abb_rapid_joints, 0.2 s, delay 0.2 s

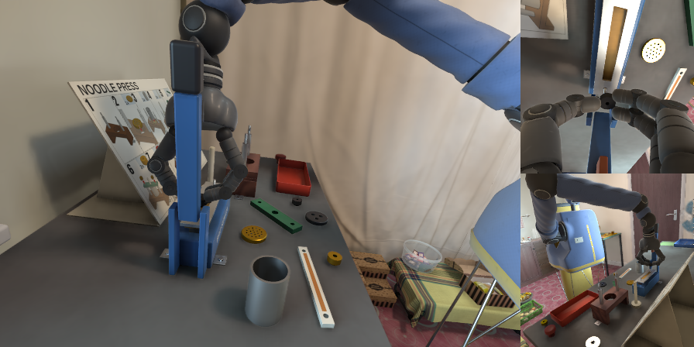R joints 118 16 -112 102 -57 30 -18, 703 110 113, -12 22 -97, -94 -33 4, 16, tips 0 -21 159, 15 16 160, -15 18 160. Torso joints 463. Base. Camera 525 463 316, 21 -91 -36, -96 -26 12
MoveAbsJ [117.8,15.9,-112.4,101.9,-56.9,30.1,-18.4], vmax, fine, tool0;
g_MoveTo 15.9;
Set_thumb [0.0,-21.1,158.6];
Set_index [15.2,16.4,159.9];
Set_middle [-15.2,18.0,160.2];
Set_torso [462.6];
Set_base [0.0,0.0,0.0];

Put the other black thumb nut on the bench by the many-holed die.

MoveAbsJ [117.2,19.6,-111.4,110.0,-57.2,25.6,-12.8], vmax, fine, tool0;
g_MoveTo 1.1;
Set_thumb [0.0,-18.0,157.4];
Set_index [15.2,14.5,158.9];
Set_middle [-15.2,14.1,158.2];
Set_base [0.1,0.0,0.0];
